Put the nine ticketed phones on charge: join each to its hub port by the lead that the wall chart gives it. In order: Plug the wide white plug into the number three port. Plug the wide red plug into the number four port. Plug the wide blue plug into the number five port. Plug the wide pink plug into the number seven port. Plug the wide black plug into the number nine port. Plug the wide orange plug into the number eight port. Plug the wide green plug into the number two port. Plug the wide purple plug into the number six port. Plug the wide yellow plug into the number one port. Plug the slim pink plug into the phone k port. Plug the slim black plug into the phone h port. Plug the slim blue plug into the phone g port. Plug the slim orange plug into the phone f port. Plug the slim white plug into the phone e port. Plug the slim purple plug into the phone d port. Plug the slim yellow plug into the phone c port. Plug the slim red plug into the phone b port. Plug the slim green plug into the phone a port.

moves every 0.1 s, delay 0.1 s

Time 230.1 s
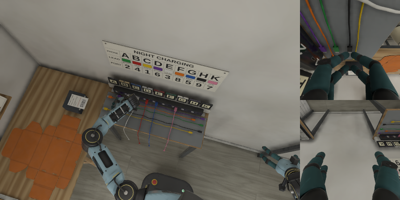C571 R636749271515582555404500527112t519434631i519566631m481566631r481434631e655759195 L444831353447584515472500404002t518509631i519491631m481490631r481510631e431754287

L497519500
L493512502
L487507505
L479503510501500501500
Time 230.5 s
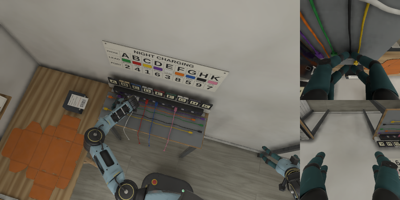C571 R636749271515582555404500527112t519434631i519566631m481566631r481434631e655759195 L443837354447584515472500404002t518509631i519491631m481490631r481510631e433757288

L473501514
L469500517501499502500
L466500518501499502500
L464500516
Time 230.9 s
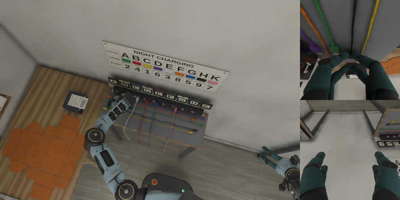C571 R636749271515582555404500527112t519434631i519566631m481566631r481434631e655759195 L434837359446583515473500404002t518509631i519491631m481490631r481510631e433758288

L464499513t500500501e502499502
L465500510501500501500e501500501
L469500509
L476500506
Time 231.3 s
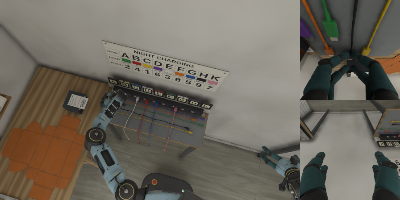C571 R636749271515582555404500527112t519434631i519566631m481566631r481434631e655759195 L423837363445582515473500404002t518509632i519491631m481490631r481510631e434758289

L484500504
hold
L495499500t500506499i500494500m500495500r500505500
L498499499t500513499i500487500m500488500r500512500
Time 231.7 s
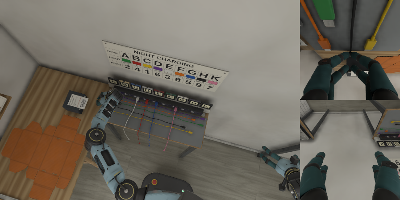C571 R636749271515582555404500527112t519434631i519566631m481566631r481434631e655759195 L418838365445582515473500404002t518509632i519491631m481490631r481510631e434759289

Li500488500
L500499499t500507500
hold
hold
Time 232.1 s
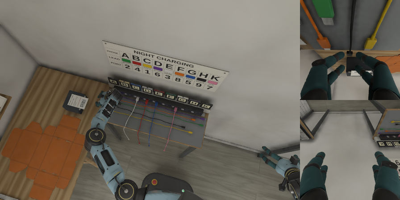C571 R636749271516582555404500527112t519434631i519566631m481566631r481434631e655759195 L418837365445582516473500404026t518521631i519479631m481479631r481521631e434759289

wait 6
L499501499501501502500
L498502500501502505500
L496505500502504508500
L496506501503505509500
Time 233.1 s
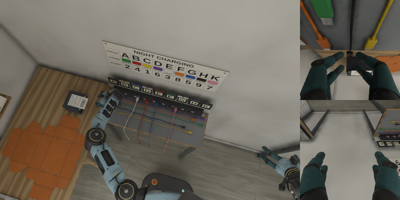C571 R636749271516582555404500527112t519434631i519566631m481566631r481434631e655759195 L418838365443581516472500404027t518521631i519478631m481478631r481521631e434759289

L496506501503504508500
L497504500502503507500
hold
L499500499501501502500
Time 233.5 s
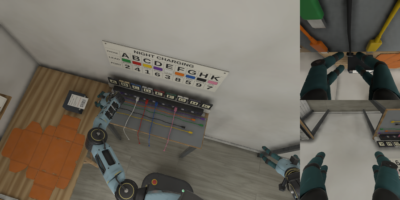C571 R636749271516582555404500527112t519434631i519566631m481566631r481434631e655759195 L416840365437575521468500405027t518521631i519478631m481478631r481521631e435760289

hold
hold
hold
Lt500495500i500505500m500505500r500495500
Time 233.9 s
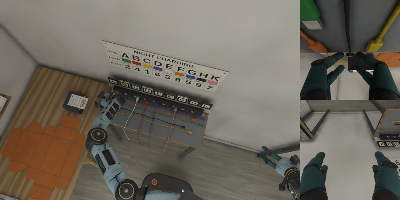C571 R636749271516582555404500527112t519434631i519566631m481566631r481434631e655759195 L416840365436574522467500405027t518521631i519478631m481478631r481521631e435761289

hold
Lm500505500r500495500
Lt500495500i500505500m500505500r500495500
Lt500495500i500505500m500505500r500495500
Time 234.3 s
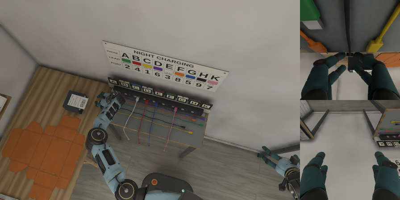C571 R636749271516582555404500527112t519434631i519566631m481566631r481434631e655759195 L416840366436574522467500405018t518516631i519483631m481483631r481517631e435761289

Li500505500m500505500r500495500
Lt500501500i500500499m500505500r500495500
Lt500501500i500500499m500505500r500495500
Lm500505500r500495500
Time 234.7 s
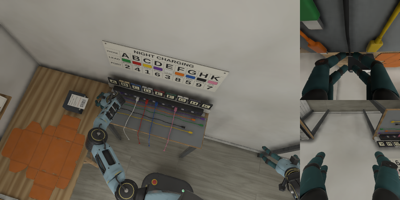C571 R636749271516582555404500527112t519434631i519566631m481566631r481434631e655759195 L416840365436574522467500405014t518514631i519484632m481488631r481512631e435761289

Lm500505500r500495500
Lm500505500r500495500
Lt500494498i500507498m500507497r500493497
Lt500485494i500521491m500519489r500481489
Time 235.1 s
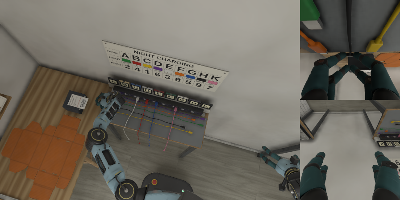C571 R636749271516582555404500527112t519434631i519566631m481566631r481434631e655759195 L416840366436574522467500405015t518515631i519484631m481493631r481507631e435761289

Lt500477488i500532482m500530479r500471479
Lt500479489
Li500531482r500471480
Li500532481m500529480r500471480
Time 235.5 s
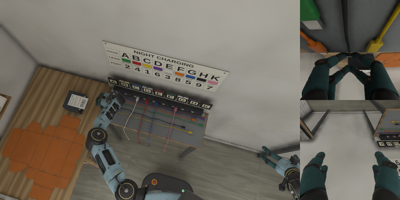C571 R636749271516582555404500527112t519434631i519566631m481566631r481434631e655759195 L416840366436574522467500405009t518511630i519486630m481495630r481505630e435761289

Lt500480490i500533480m500530479r500471479
Lt500479489m500530478r500470478
Li500534479m500531478
Li500535478m500531477r500469477
Lt500478488m500532476
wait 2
L499496499
L499491500
L498481500500501500500
L497472500500503500500
L495460500501506501500
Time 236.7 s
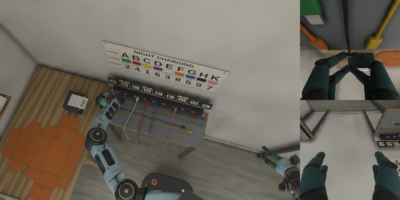C571 R636749271516582555404500527112t519434631i519566631m481566631r481434631e655759195 L416838366436574522467500406009t518511630i519486630m481495630r481505630e434759289

L494450501501510501500
L494442501501514502500
L494437501501518502500
L494434501502522503500
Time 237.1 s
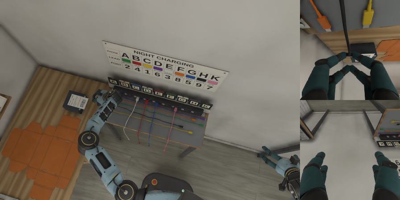C571 R636749271515582555404500527112t519434631i519566631m481566631r481434631e655759195 L415826366438573528460501408009t518511630i519486630m481495630r481505630e426754283

L494433500502523503500
L495433500502524503500
L496432500502524503500
L497432501503525503500
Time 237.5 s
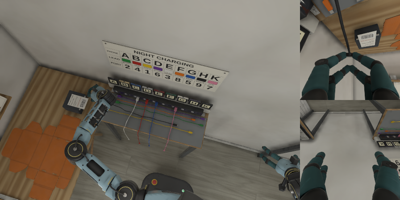C571 R636749271515582555404500527112t519434631i519566631m481566631r481434631e655759195 L413803367445571545437501422009t518511630i519486630m481495630r481505630e417749272

L498431502503525502500
L500431502503525502500
L501431502503525502500t500479489i500535477
L503431503504525502500
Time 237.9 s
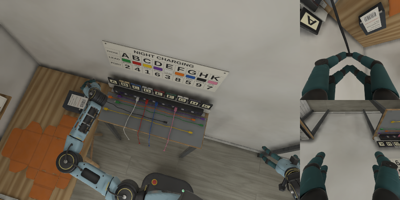C571 R636749271515582555404500527112t519434631i519566631m481566631r481434631e655759195 L413781368458568560419501442009t518511630i519486630m481495630r481505630e411748263

L505431503505524501500
L507431503505524501500
L508430503505525501500
L509430503504525501500
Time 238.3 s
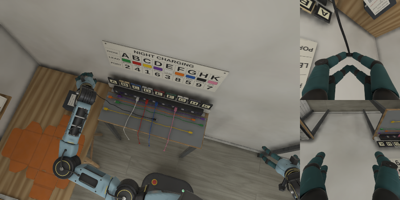C571 R636749271516582555404500527112t519434631i519566631m481566631r481434631e655759195 L414759370475565571406502466009t518511630i519486630m481495630r481505630e410746260

L511430502504525501500
L513431502505525501500e510480516
L516430501505525501500e512476517
L519430499505524501500e515473519
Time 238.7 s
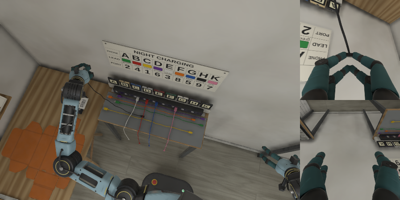C571 R636749271516582555404500527112t519434631i519566631m481566631r481434631e655759195 L418738371495562578400502493009t518511630i519486630m481495630r481505630e412743263

L522431495504522501500e518469521
L525435490502519501500e520468519
L528439484501515501500e519468514
L532448477499511501500
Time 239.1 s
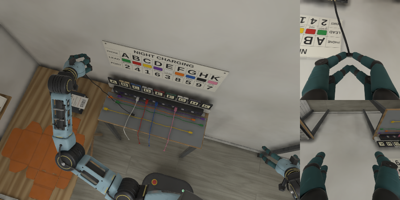C571 R636749271516582555404500527112t519434631i519566631m481566631r481434631e655759195 L425716371515560579402501518009t518511630i519486630m481495630r481505630e417733269

L536457472497507501500
L540469468496503501500
L544479466496501501500
L548489466496500501500
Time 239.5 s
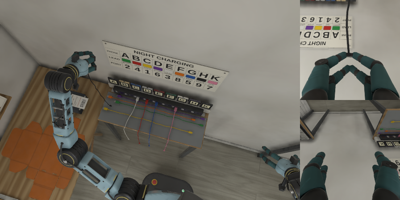C571 R636749271516582555404500527112t519434631i519566631m481566631r481434631e655759195 L434703364522561576404500527009t518511630i519486630m481495630r481505630e421726272

L553495465496500501500
L557499465496500501500i500536476
L559500464496500501500e503493500
L561501463495500501500e506489501
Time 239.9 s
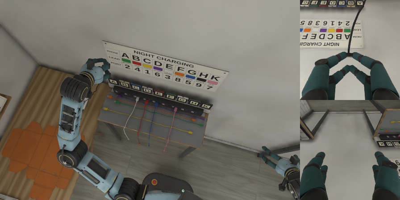C571 R636749271516582555404500527112t519434631i519566631m481566631r481434631e655759195 L452699353521564574404500527009t518511630i519486630m481495630r481505630e421725271

L563501463495501501500e510486503
L564502463495501501500e514484506
L564501463495501501500e517482507
L564501463
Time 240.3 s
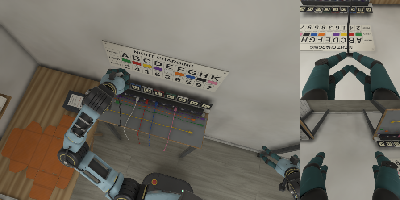C571 R636749271516582555404500527112t519434631i519566631m481566631r481434631e655759195 L472699341520568571404500527009t518512630i519486630m481495630r481505630e424721272

L564501463496500501500
L564501463496500500500
L564501462495500500500e531474508
L565502462495500500500e534473507
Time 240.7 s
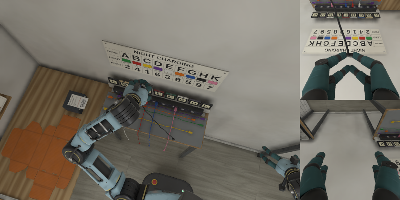C571 R636749271516582555404500527112t519434631i519566631m481566631r481434631e655759195 L489699331519571568404499527009t518512630i519486630m481495630r481505630e431714274

L564502463496500501500e538472505
L563502463496500501500e541473504
L562501464496501500500e544474503
L560501464496501500500e545476501
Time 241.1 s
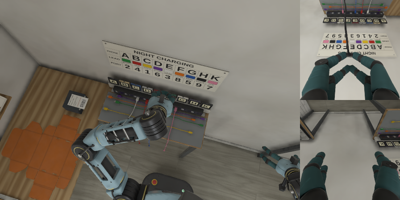C571 R636749271516582555404500527112t519434631i519566631m481566631r481434631e655759195 L512699318518574565404499527009t518512630i519486630m481495630r481505630e442705276

L558501465496501500500e546478498
L553502466496500500500
L549504468496500500500
L543510471496500501500
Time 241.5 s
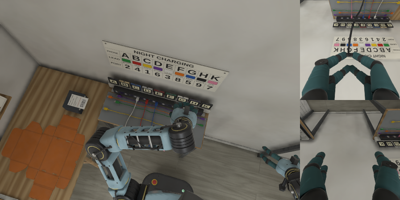C571 R636749271516582555404500527112t519434631i519566631m481566631r481434631e655759195 L531699307517577561404500527009t518512630i519486630m481495630r481505630e457698276

L538518475496501501500
L533531481495501501500
L529543486495500501500t501479490i499536475e518504508
L523555491494500501500e512509512
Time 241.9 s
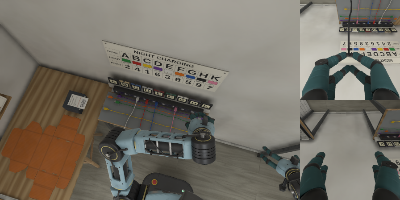C571 R636749270515582555404500527112t519434631i519566631m481566631r481434631e655759195 L545705299516580558404499527009t518512630i519486630m481495630r481505630e468695275

L519563495494500501500e507513516
L514569498494501501500e504518519
L510571501494501501500e502520521
L506572503e501521521
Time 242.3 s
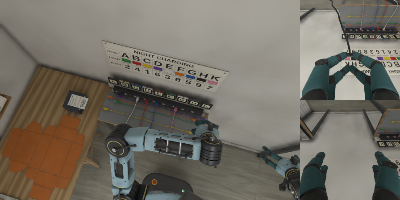C571 R636749271515582555404500527112t519434631i519566631m481566631r481434631e655759195 L552723297514583553404499527009t519512631i519487630m481495630r481505630e471698280

L503572505496500500500e500522520
L502572507e501523519
L501572509e502523518
L502571511500501500500
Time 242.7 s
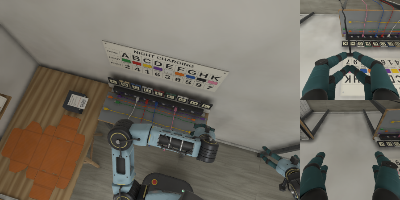C571 R636749271515582555404500527112t519434631i519566631m481566631r481434631e655759195 L554747299514586550404500527009t519512631i519487630m481495630r481505630e472705286

L502571511501501499500t499478489i500534477
L502571511
L501571511501500499500e511525515
L501571512501500499500e513526514
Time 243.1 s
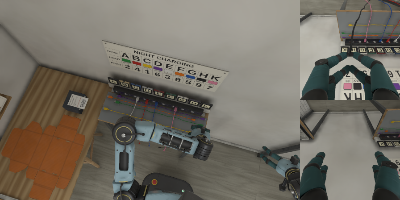C571 R636749271515582555404500527112t519434631i519566631m481566631r481434631e655759195 L556770303514585550404500527009t519513631i519487630m481495630r481505630e474713292

L502571512502500499500e515527513
L502569514503501499500e516530513
L503567516505501498500e518531511
L504562520508501498500
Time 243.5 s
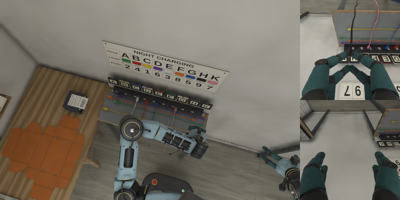C571 R636749271515582555404500527112t519434631i519566631m481566631r481434631e655759195 L557792307515584552404500527009t518513631i519487630m481495630r481505630e478721296

L506557525511500497500
L507551530515500495500
L509547535518500494500
L509543537520501494500
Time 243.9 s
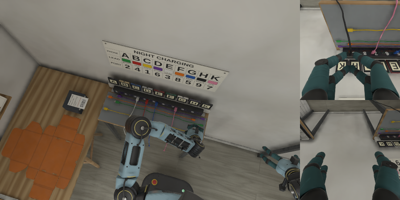C571 R636749271515582555404500527112t519434631i519566631m481566631r481434631e655759195 L559812315517578560404500527009t518513631i519487630m481495630r481505630e485731299

L509540538520501494500
L509535534519501494500
L507529529516500495500e513539500
L504519519512500497500e506531499
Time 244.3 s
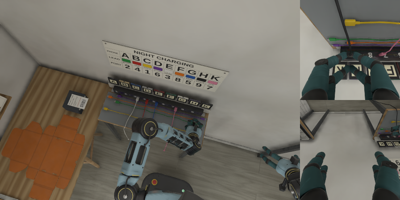C571 R636749271515582555404500527112t519434631i519566631m481566631r481434631e655759195 L562824326521566573404500527009t518513631i519487630m481495630r481505630e491743299

L501509511507500498500
L500502505
hold
hold
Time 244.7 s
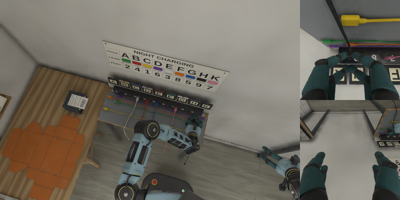C571 R636749271515582555404500527112t519434631i519566631m481566631r481434631e655759195 L564830332523556580404500527009t518513631i519487630m481495630r481505630e493751299

hold
hold
hold
L498499500
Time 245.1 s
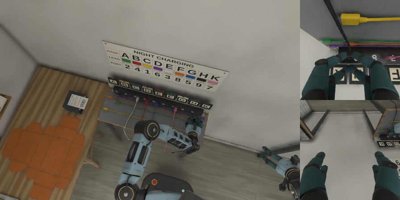C571 R636749271515582555404500527112t519434631i519566631m481566631r481434631e655759195 L564830332523555580404500528009t518513631i519487630m481495630r481505630e493751299

hold
L498499500
hold
hold
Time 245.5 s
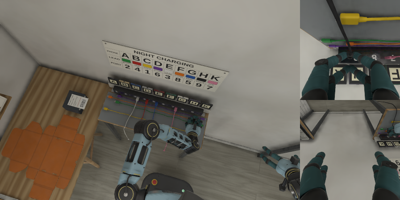C571 R636749271515582555404500527112t519434631i519566631m481566631r481434631e655759195 L564830332523555580404500527009t518513631i519487630m481495630r481505630e493751299

hold
hold
L499502502502500499500
L500504504503500499500e501510499
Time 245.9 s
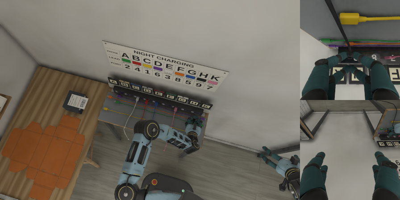C571 R636749271515582555404500527112t519434631i519566631m481566631r481434631e655759195 L564830332523555580404500527009t518513631i519487630m481495630r481505630e493751299

L500505504e498511500
Le498508500
hold
hold
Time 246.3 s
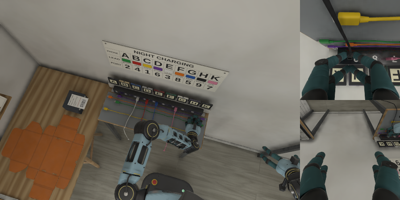C571 R636749271515582555404500527112t519434631i519566631m481566631r481434631e655759195 L564831334523553581404500527009t518513631i519487630m481495630r481505630e493753299

hold
hold
hold
hold
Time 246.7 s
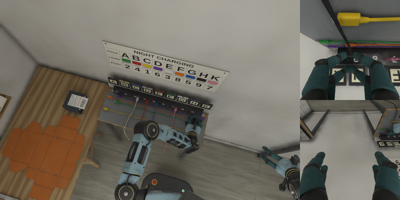C571 R636749271515582555404500527112t519434631i519566631m481566631r481434631e655759195 L564831334523553582404500527009t518513631i519487630m481495630r481505630e492754299

Lt501477488i499534478
hold
hold
hold
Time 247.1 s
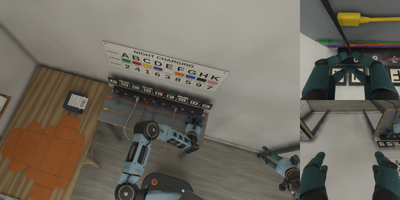C571 R636749271515582555404500527112t519434631i519566631m481566631r481434631e655759195 L564831334523553582404500528009t519512631i519487630m481495630r481505630e492754299

hold
hold
hold
hold
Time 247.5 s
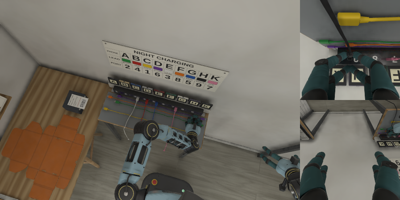C571 R636749271515582555404500527112t519434631i519566631m481566631r481434631e655759195 L564831334523553582404500528009t519512631i519487630m481495630r481505630e492754299

hold
hold
hold
hold
